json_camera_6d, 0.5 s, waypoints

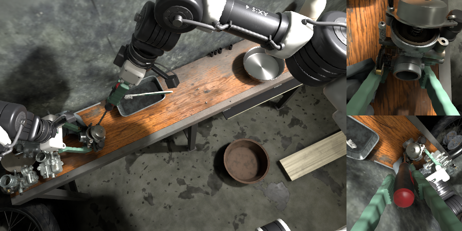R -152 -58 642, -50 45 74, -17 79 -59, 26. L -303 89 819, 39 27 88, 21 90 -37, 42. Camera 805, -5 -37 -93
{"right": {"position": [-0.152, -0.058, 0.642], "rotation": [0.850, 0.424, 0.314, -0.174, 0.788, -0.591], "gripper": 0.026}, "left": {"position": [-0.303, 0.089, 0.819], "rotation": [0.897, -0.331, -0.294, 0.213, 0.905, -0.369], "gripper": 0.042}}

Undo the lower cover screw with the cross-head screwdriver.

{"right": {"position": [-0.157, -0.054, 0.642], "rotation": [0.570, -0.483, 0.665, 0.657, 0.754, -0.015], "gripper": 0.000}, "left": {"position": [-0.302, 0.090, 0.823], "rotation": [0.896, -0.330, -0.297, 0.210, 0.904, -0.372], "gripper": 0.033}}
